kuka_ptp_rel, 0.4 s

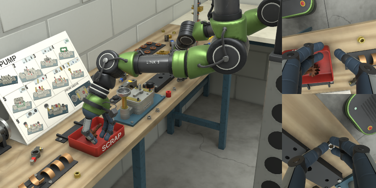R joints -2 -16 90 -35 -48 -120, 389 -257 839, 0 0 -100, -77 64 0, 2, tips 0 -9 145, 12 9 147, -12 10 146. L joints 13 -14 98 -38 -67 -109, 372 353 892, 0 0 -100, 27 96 0, 20, tips 0 19 145, 12 -18 147, -12 -18 147. Torso joints 821. Base. Camera -284 1150 1578, 47 -75 -47, -86 -51 -3

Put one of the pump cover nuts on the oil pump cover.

R: PTP_REL {A1 -11.64, A2 -0.17, A3 5.05, A4 1.46, A5 -6.07, A6 -0.48}
R: GRIP(0.0)
L: GRIP(20.1)
